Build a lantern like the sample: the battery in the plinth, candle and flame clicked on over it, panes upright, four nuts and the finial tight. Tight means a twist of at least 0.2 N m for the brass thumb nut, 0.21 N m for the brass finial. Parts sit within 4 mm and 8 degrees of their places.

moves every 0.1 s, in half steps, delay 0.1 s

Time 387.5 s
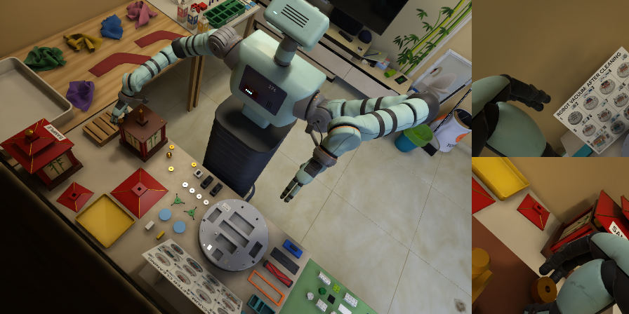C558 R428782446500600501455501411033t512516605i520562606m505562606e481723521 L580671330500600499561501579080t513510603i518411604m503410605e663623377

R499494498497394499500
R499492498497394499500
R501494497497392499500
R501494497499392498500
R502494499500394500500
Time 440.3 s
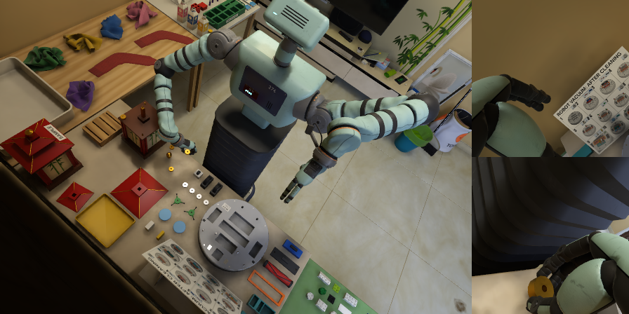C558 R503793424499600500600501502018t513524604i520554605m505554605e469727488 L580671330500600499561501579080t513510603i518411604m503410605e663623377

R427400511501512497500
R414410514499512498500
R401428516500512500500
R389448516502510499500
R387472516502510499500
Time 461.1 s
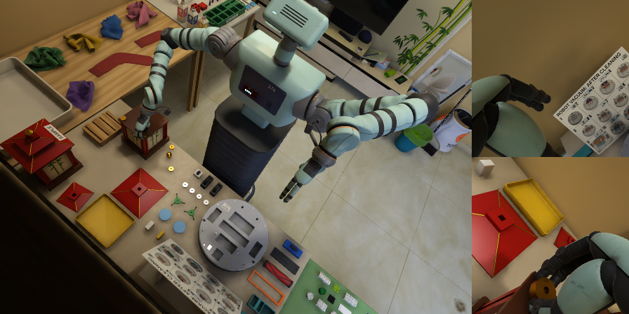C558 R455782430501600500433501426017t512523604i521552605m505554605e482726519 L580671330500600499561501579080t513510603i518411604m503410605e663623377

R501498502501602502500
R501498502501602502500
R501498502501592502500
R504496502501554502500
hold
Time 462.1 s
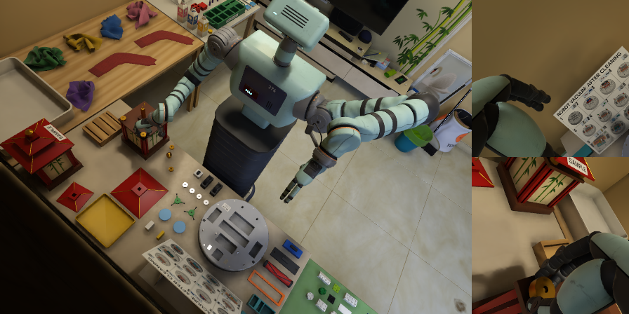C558 R455782430500600500400500508017t513524604i521552605m505554605e504749499 L580671330500600499561501579080t513510603i518411604m503410605e663623377

R501496502500494500500t500499500i500501500m500501500
R501496502500492500500t500499500i500502500m500501500
R501498502500484500500t500498500i500502500m500502500
R501498502500450500500t500498500i500502500m500502500e448458559
R500498500500418500500t500494500i499508500m500506500
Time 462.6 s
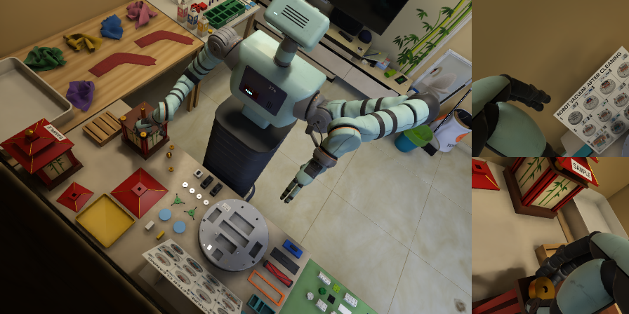C558 R455782430500600500400500494022t513521604i521555606m505556606e498744506 L580671330500600499561501579080t513510603i518411604m503410605e663623377

R499498503500404500500t500495500
R499496503499402498500t500497500
R501496502499402498500
R503498501499402498500
R504498500500402496500
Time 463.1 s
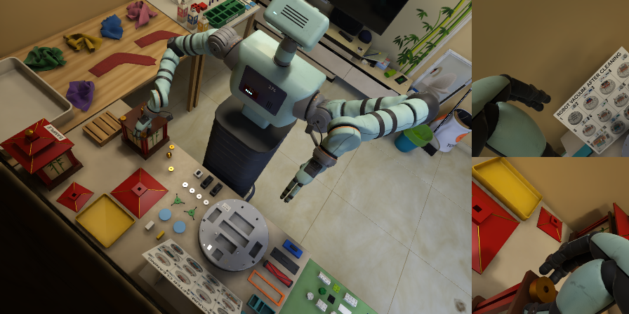C558 R455782430499600501443500418033t513517604i520562606m505562606e475717520 L580671330500600499561501579080t513510603i518411604m503410605e663623377

R503496501500406496500
R497494502499420498500e430396450
R490494504498432501500
R492494503500432500500m501500499e487496475
R500494500501418497500
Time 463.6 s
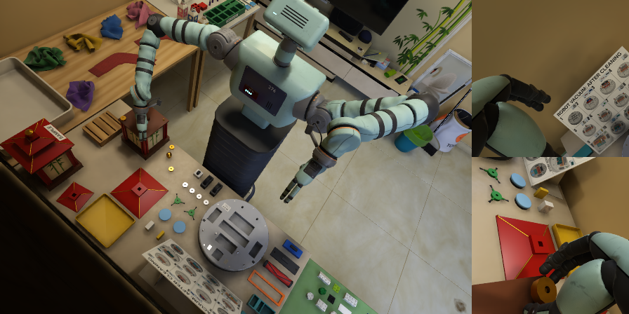C558 R454783431498600501518502402033t513516604i520563606m505562606e461698511 L580671330500600499561501579080t513510603i518411604m503410605e663623377

R504494500498406497500
R503494498498404497500
R502496499500404500500
R502498499501402502500
R502498499503410501500
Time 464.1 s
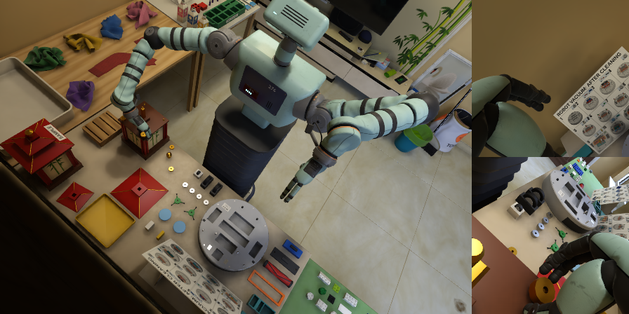C558 R455782431500600499588500452033t513516604i520563606m506562605e459707497 L580671330500600499561501579080t513510603i518411604m503410605e663623377

R500496500503448501500
R500496500503484501500
hold
hold
hold
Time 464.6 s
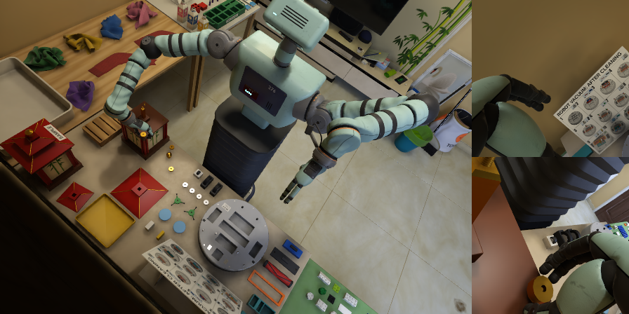C558 R455782430500600500599500484033t513516604i520563606m506562605e458708491 L580671330500600499561501579080t513510603i518411604m503410605e663623377

Ri500498499
Rt500505500i500493499m500496500
R503496501i500494500
Rm500496500
Rt499504500i500496500m500496500
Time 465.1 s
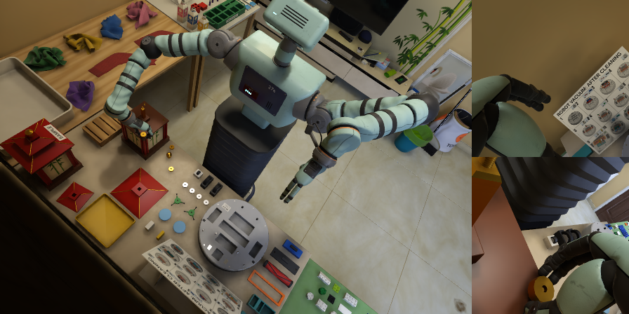C558 R455782430500600500599500483026t513520604i520557605m506559605e458708491 L580671330500600499561501579080t513510603i518411604m503410605e663623377

Rt499504500i500495500m500496500
Rt500499500i500495500m500496500
Rt500499500i499500500m500496500
Rt500504499i499498499m500499500
Rt501510498i499496499m499498499
Rt501515496i499493498m499495498
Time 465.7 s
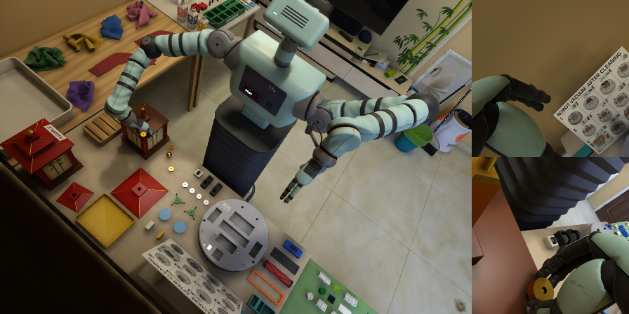C558 R455782431500600500599500483020t513522604i520553605m506555605e458708491 L580671330500600499561501579080t513510603i518411604m503410605e663623377

Ri499492498
Rm500494498
hold
hold
R503498501500526500500
R503498501500568500500
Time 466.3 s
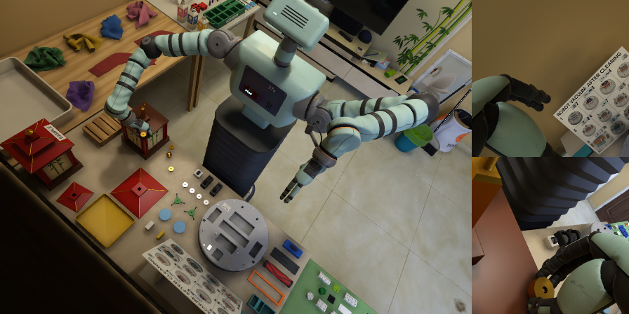C558 R455782431500600500597500475018t512523604i520552605m505554605e458708493 L580671330500600499561501579080t513510603i518411604m503410605e663623377

R501498502500592500500e511480569
R501498502498598501500
R501498502498600501500
R498500501500600500500
R498500501500590500500
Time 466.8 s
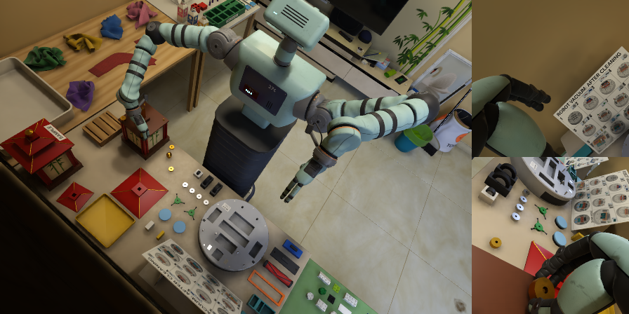C558 R455782431500600501547501412018t512523604i520553605m505554605e461703507 L580671330500600499561501579080t513510603i518411604m503410605e663623377

R501498502498576501500
R504500500497566499500e516506528
R506500498499572498500e550572549
R503500501500588500500
R498498504500600504500t505514497i499496499
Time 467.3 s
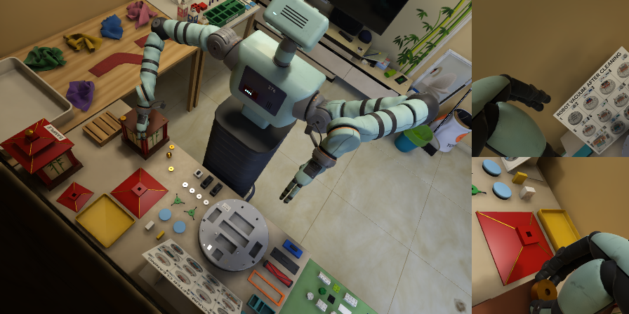C558 R455782430502600501466501406017t510523604i520551605m505554605e470709519 L579671330500600499561501579080t513510603i518411604m503410605e663623377

R498498504500602504500
R498498501500602504500
R498498501502602503500t502512497i498492497m500492497
R498498501501602502500
R498498501501600502500
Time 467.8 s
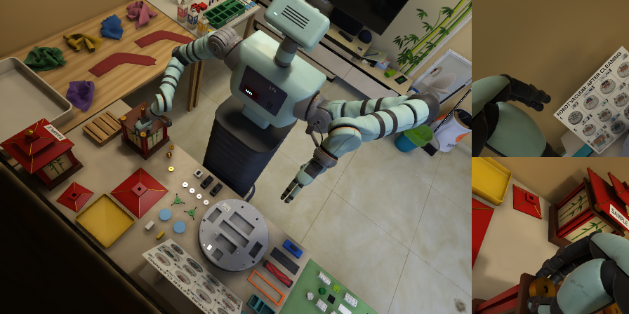C558 R455782430501600499403501475017t513524604i520552605m506555605e493740510 L580671330500600499561501579080t513510603i518411604m503410605e663623377

R502498503504574502500
R504498502504532502500
hold
R503498505501502502500
hold
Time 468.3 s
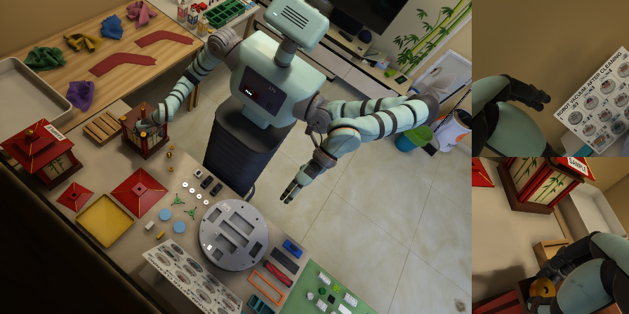C558 R455782430500600500400500508017t513524605i520553605m506554605e502749499 L580671330500600499561501579080t513510603i518411604m503410605e663623377

R501496502500500500500
hold
hold
Rt499512496i499493498m499494497
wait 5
R501498502500496500500t500508498i499495498m500496498
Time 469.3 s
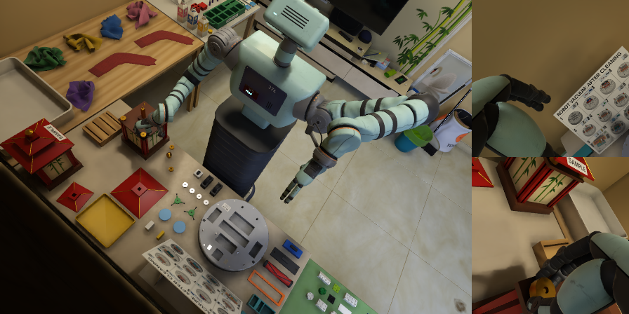C558 R455782430500600500400500508017t513524604i520553605m505555605e502749499 L580671330500600499561501579080t513510603i518411604m503410605e663623377

R502498503500492500500t500502500i500499500m500499500
R502496503500492500500t500499500i500501500m500501500
R501496502500486500500t500499500i500501500m500501500
R499498503500454500500t499498500i500502500m500502500
R499498503500420500500t499497500i500502500m500502500
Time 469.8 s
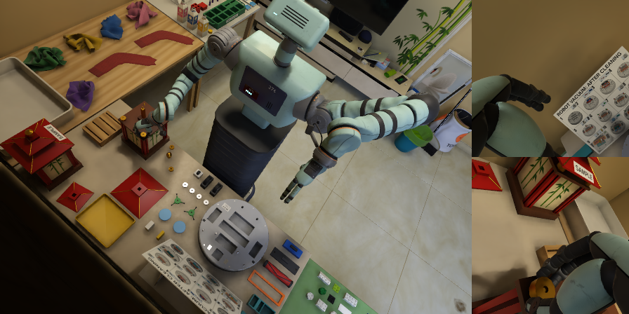C558 R455782430500600500401500488021t514522604i520555606m505556605e497745505 L580671330500600499561501579080t513510603i518411604m503410605e663623377

R501498502500406500500t499494500i500507500m500506500e412400585
R501496502499404498500t499494500m500505500
R499496503499402498500t500497500
R501498502498402497500
R503496498498402497500m501500500
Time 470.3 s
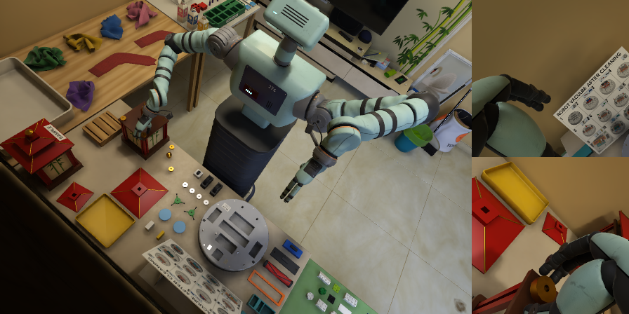C558 R455783431499600501442500419033t513516604i520562606m505562605e479722519 L580671330500600499561501579080t513510603i518411604m503410605e663623377

R502496499498406497500
R497494502499418498500
R490494504500430500500e462446463
R494496502500432500500e492508479
R502496499499420498500
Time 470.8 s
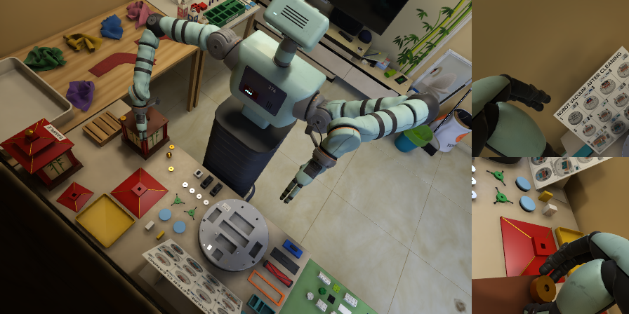C558 R454783431499600502517502402033t513516604i520562606m506562605e461697512 L580671330500600499561501579080t513510603i518411604m503410605e663623377

R504494500498408497500
R503494498499404498500
R502496499500402500500
R501496497502402499500
R501496497502410499500
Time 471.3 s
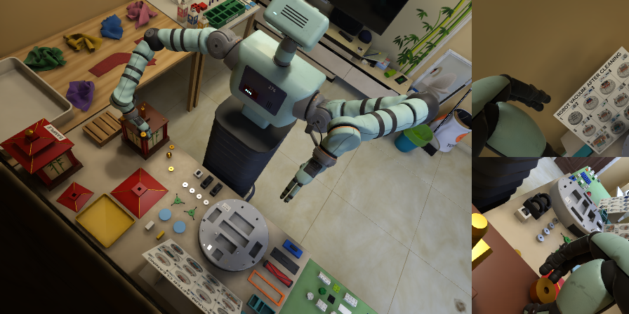C558 R455782431500600499591500459033t513516604i520562606m506562605e459708497 L580671330500600499561501579080t513510603i518411604m503410605e663623377

R502496499503444501500
R503496501503480501500
R501496502
hold
Rt500503500i500496500m500497500
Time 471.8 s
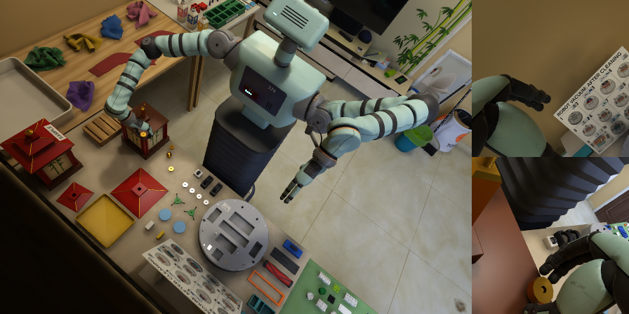C558 R455782431500600500599500484033t513516604i520562606m506562605e458709491 L580671330500600499561501579080t513510603i518411604m503410605e663623377

Rt500505500i500494500m500495500
Rt500505500i500494500
Rt500504500i500494500m500495500
Rt500504500i500494500m500495500
Rt500502500i500498500m500495500
